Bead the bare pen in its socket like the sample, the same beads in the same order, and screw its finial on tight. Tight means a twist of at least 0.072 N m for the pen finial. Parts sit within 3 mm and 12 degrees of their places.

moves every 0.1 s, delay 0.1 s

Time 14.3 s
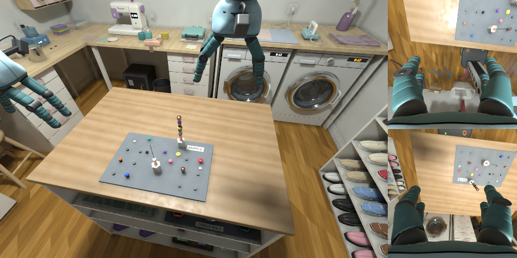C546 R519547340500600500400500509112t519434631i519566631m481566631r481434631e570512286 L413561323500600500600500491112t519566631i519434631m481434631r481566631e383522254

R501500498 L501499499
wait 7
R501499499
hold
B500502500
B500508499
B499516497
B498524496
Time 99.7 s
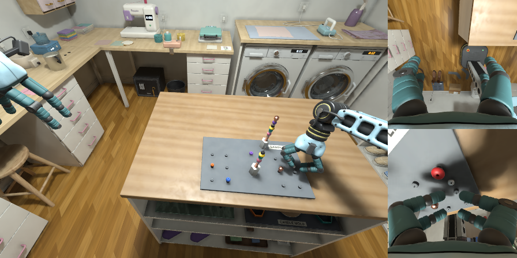C546 R589632330478593469582500442020t519482609i519518609m481517609r481482609e610559274 L411559319500600500600500491112t519566631i519434631m481434631r481566631e380521251

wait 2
R500504500500499500500
R500508501
R500512500
R500512500
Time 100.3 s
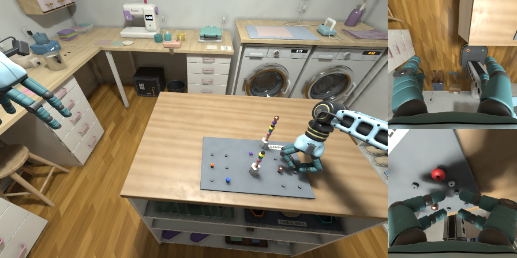C546 R589634330479593469582500443020t519482609i519518609m481517609r481482609e609560275 L412559319500600500600500491112t519566631i519434631m481434631r481566631e380521251

R500510499
R500507499
R500504499
R500502499
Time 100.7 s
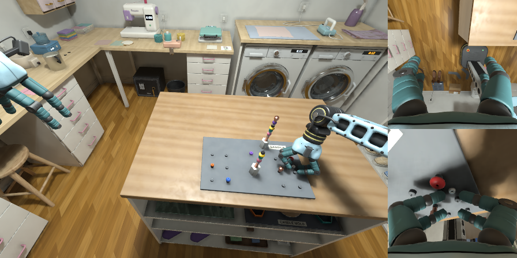C546 R589637330479593469582500443020t519482609i519518609m481517609r481482609e608561275 L412559319500600500600500491112t519566631i519434631m481434631r481566631e380520251

R500501499
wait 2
R501498499
R501496500
hold
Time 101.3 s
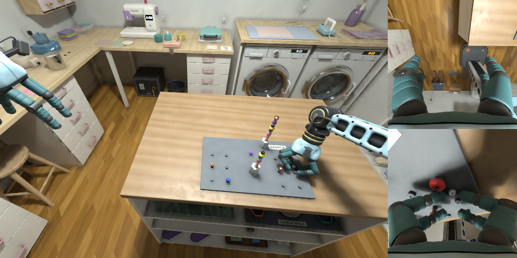C546 R589638330479593469582500443019t519482609i519518609m481517609r481482609e608561275 L412560319500600500600500491112t519566631i519434631m481434631r481566631e380521251

R500498499
hold
hold
R500500499
hold
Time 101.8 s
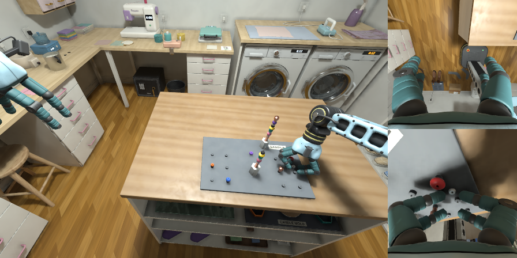C546 R589637330479593469582500443019t519482609i519518609m481517609r481482609e608561275 L412559319500600500600500491112t519566631i519434631m481434631r481566631e380520251

hold
Rt500505500i500495500m500495500r500505500
hold
Rt500505500i500495500r500505500
Rt500505500i500495500m500495500r500505500
Rt500505500i500495500m500495500r500505500
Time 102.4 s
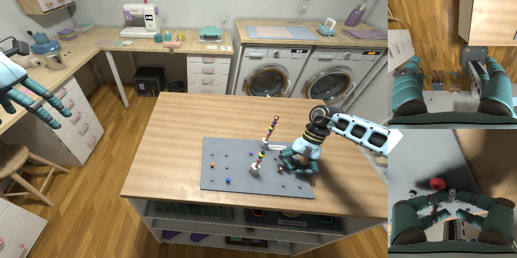C546 R589637330479593469582500443010t519487609i519513609m481513609r481487609e608561275 L412559319500600500600500491112t519566631i519434631m481434631r481566631e380520251

Rt500505500i500495500m500495500r500505500
Rt500505500i500495500m500495500r500505500
Rt500500501i500500501m500495500r500505500
Rt500501498i500498498m500499499r500501499
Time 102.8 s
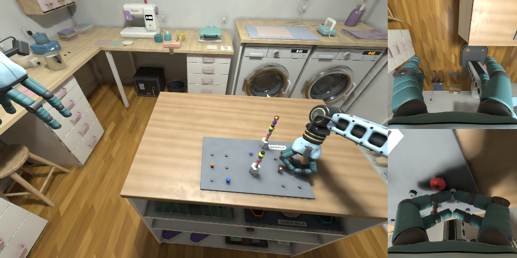C546 R589637331479593469582500443002t519492610i519510610m481507609r481493609e608561275 L411559319500600500600500491112t519566631i519434631m481434631r481566631e380520251

Rt500503497i500495496m500498497r500502497
Rt500503497
Rt500504498m500497498r500503498
R500498499i500495497
R500496499
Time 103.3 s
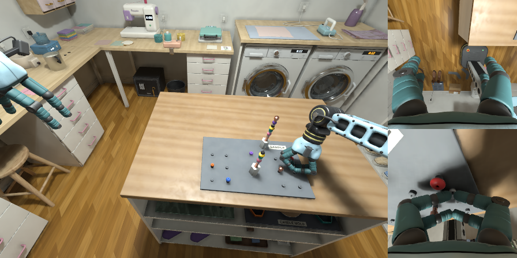C546 R589637331479593469582500443002t519491609i519510609m481506608r481493608e608561275 L412560319500600500600500491112t519566631i519434631m481434631r481566631e380520251

R500493499
R500488499
R500485499
R500487499
